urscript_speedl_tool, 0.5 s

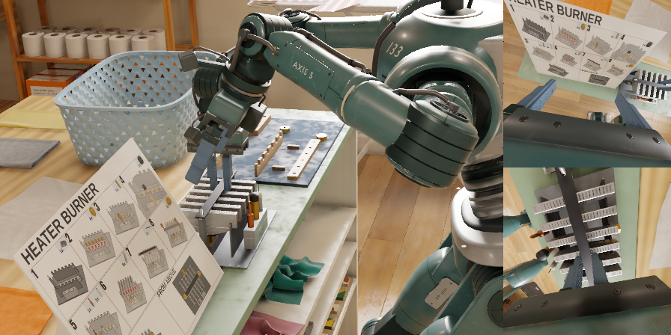R -98 688 1503, 0 100 -2, -97 0 26, 17. L -92 479 1140, -46 88 11, 25 1 97, 110. Base. Camera 792, -2 40 92, 100 5 0

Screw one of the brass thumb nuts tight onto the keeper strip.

speedl(in_tool([-0.004, 0.000, -0.011, 0.00, 0.00, 0.00]), a=5) # right
rq_move(185) # right
speedl(in_tool([0.000, 0.000, 0.000, 0.00, 0.00, 0.00]), a=5) # left
rq_move(0) # left
set_base([0.000, 0.000, 0.000])
